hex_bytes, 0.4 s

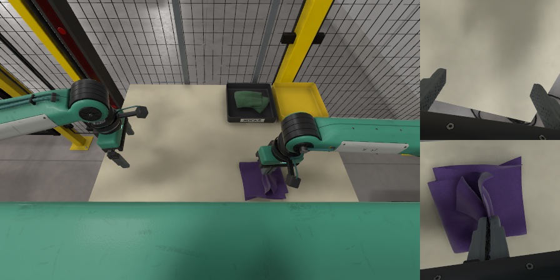R 183 538 212, -9 99 -4, -99 -9 -10, 3. L -263 493 272, -1 100 -1, 11 -1 -99, 110. Base. Head 0 58. Camera 1438, 0 85 52, 100 0 0

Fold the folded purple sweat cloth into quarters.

7F6995A298177B37F8FFF800800800800800800000800800800800800
